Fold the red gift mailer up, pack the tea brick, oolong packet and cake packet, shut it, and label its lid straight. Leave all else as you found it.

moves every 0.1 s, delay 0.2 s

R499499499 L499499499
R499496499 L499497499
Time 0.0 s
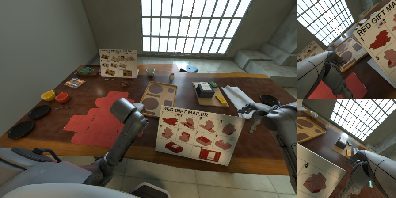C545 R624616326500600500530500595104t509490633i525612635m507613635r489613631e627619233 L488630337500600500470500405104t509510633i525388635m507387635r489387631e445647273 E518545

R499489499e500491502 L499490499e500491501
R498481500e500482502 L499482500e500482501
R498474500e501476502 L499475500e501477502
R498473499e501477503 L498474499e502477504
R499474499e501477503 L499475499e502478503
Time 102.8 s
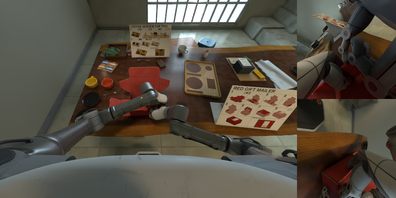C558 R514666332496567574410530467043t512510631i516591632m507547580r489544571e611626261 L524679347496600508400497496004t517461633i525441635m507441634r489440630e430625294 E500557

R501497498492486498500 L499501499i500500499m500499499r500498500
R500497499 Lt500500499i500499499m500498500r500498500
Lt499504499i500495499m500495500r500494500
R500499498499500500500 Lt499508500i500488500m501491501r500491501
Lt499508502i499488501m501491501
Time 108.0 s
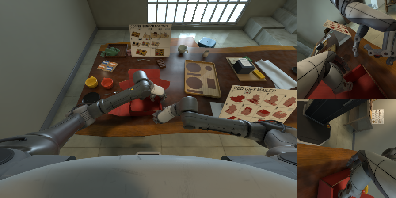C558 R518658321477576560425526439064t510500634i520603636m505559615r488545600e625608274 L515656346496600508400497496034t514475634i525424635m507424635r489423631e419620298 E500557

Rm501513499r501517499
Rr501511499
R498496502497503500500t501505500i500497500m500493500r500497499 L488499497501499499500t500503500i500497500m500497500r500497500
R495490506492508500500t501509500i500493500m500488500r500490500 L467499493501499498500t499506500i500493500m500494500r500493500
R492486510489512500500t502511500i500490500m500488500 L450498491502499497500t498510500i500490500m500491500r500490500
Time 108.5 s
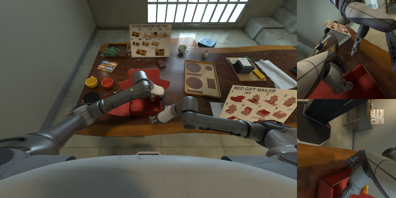C558 R518658321477576560425526439104t509490633i525612635m506612635r488609632e626608274 L515656346496600508400497496034t514475634i525424635m507424635r489423631e419620298 E500557

R491486513487513500500t502510500i500490500m500490500r500492500 L445498491502498497500t498511500i500489500m500489500r500489500e454499472
R492490514487513500500t502510500i500490500m500490500r500492500 L446499493502499496500t498509500i500491500m500491500r500491500e456496471
R493494515488514501500t502510500i500490500m500490500r500490500 L447499494502499496500
R492497517489514502500t501506500i500495500m500495500r500495500 L446498496503499495500
R492499519490515502500t501505500i500495500m500497500r500496500 L446498496504499495500
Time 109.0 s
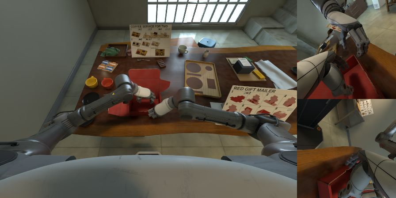C558 R516653327488587548414515451076t511505633i525598635m506595635r488596632e621608282 L493656343502599512400502493059t512487634i525411635m507411635r489410632e399620286 E500557

R491500521490515501500i500498500 L446498495504499496500
R490500522490515502500t500510500i500494500m500497500 L447499494503499496500
R490502522490516502500t500501501i500498500m500499500 L448501493503499496500e467480469
R492503520491516502500t500505500i500497500m500498500 L450503492503499497500e471480470
R493506518492514502500t499497500i500500501m500501500 L451504491503500498500e473478472
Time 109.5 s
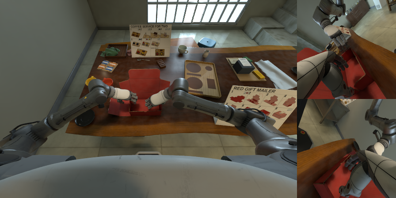C558 R511653337496595531403504474060t513514633i525590635m506589635r489590632e613611289 L464655341510598519401512492063t512489634i525409635m507409635r489408631e375611268 E500557

R495511515492511501500i500500501 L452506490503500498500e476478473
R496520512493507500500i500501500m500501500 L455511489503499498500
R497529509495503500500i500500499 L461518489504499498500
R499535507496501501500 L471526490505499498500
R500538504496500500500 L484532492504500499500
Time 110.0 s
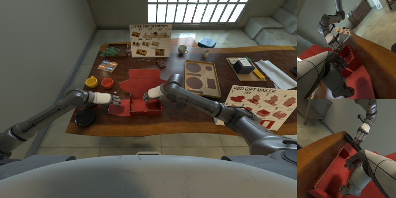C558 R508659346500599515400500496058t513514634i525588636m506588635r489589632e604615292 L439658337515596525402518492063t512489634i525409635m507409635r489408631e361600251 E500557

R501535503497500500500 L494536494503500500500
R500530501498500500500 L498538496503500501500
R501524500499500500500 L499529497
R500519499 L500513498
R501514499
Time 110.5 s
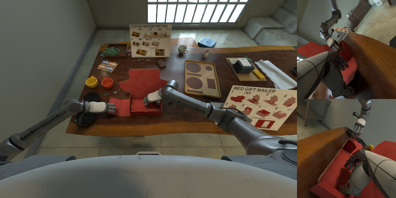C558 R507678348500600507400500497059t513514634i525588635m506588635r489589632e598618292 L430675334517593532402520493063t512489634i525409635m507409635r489408631e363604243 E500557

R501511499
R501507499
Ri500501501
hold
hold
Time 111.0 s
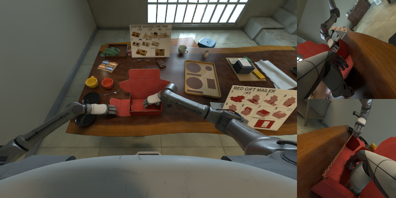C558 R507684349499600507400499497058t513514634i525587635m506588635r489589632e596620292 L429679334516593532402520493063t512489634i525409635m507409635r489408631e364605244 E500557

Ri500502501
hold
Ri500503501 L502499500
Rt500499501
L502499500
Ri500504500
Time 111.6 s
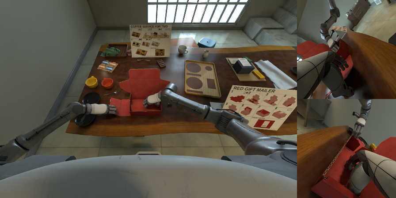C558 R507684349498600507400498497058t513514634i525587635m506588635r489589632e596620292 L430679334516593532402520493063t512489634i525409635m507409635r489408631e364605244 E500557

hold
Rt500499500 L502499499501501500500
L509503496506505502500
Rt500498500i500504501 L517508492511510505500
Ri500505501 L520508490513512505500
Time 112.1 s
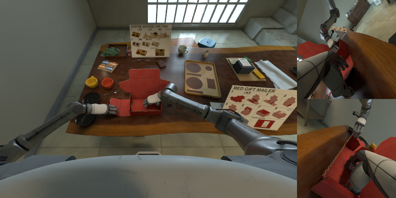C558 R507684349499600507400499497058t513514634i525587635m506588635r489589632e596620292 L430679334517593533402520493063t512489634i525409635m507409635r489408631e364606244 E500557

L519505490513513504500
L518503491513514502500
Rt500498499 L517502492512514499500
Ri500506500 L516501493512514498500
L516501494511515498500
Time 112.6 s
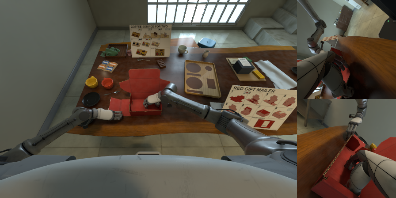C558 R507684349498600507400499497058t513514634i525587636m506588635r489589632e596620292 L440682330521584550403512521064t512489634i525409635m507409635r489408631e366609242 E500557

L516500495508517499500
L516500496505518501500
Rt500500501 L515500497503518502500
Ri500507501 L516498498502518504500
L518493499502514508500
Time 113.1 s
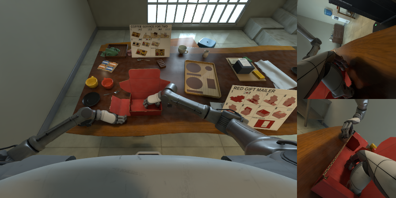C558 R507684349498600507400498497059t512513633i525587635m506588635r489589632e597620292 L449682327538575554414507550065t512490634i525409635m507409635r489408631e368610246 E500557

L520488499502509512500t501495500
L521483499503504513500
Ri500507500 L522481500504500512500t501495500
L524482500505497509500t501495500
Ri500507500 L526484501504496506500
